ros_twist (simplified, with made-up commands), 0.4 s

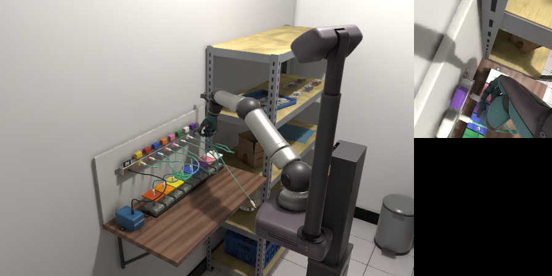R 698 -292 1071, 33 66 -67, -2 -71 -71, 0, tips 18 38 106, 19 54 109, 6 44 63, -10 42 57, -22 42 51. Base. Camera -328 1153 1854, 51 -76 -41, -83 -56 0

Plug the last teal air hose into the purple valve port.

twist: {linear: {x: 0.032, y: -0.001, z: 0.010}, angular: {x: 0.00, y: 0.00, z: 0.00}}
gripper: {position: 0.000}
thumb: {thumb_x: 0.000, thumb_y: 0.001, thumb_z: -0.002}
index: {index_x: 0.003, index_y: -0.003, index_z: -0.003}
middle: {middle_x: 0.000, middle_y: 0.000, middle_z: 0.000}
ring: {ring_x: -0.002, ring_y: 0.002, ring_z: -0.003}
little: {little_x: 0.000, little_y: 0.000, little_z: 0.000}
cmd_vel: {linear: {x: 0.000, y: 0.000}, angular: {z: 0.000}}
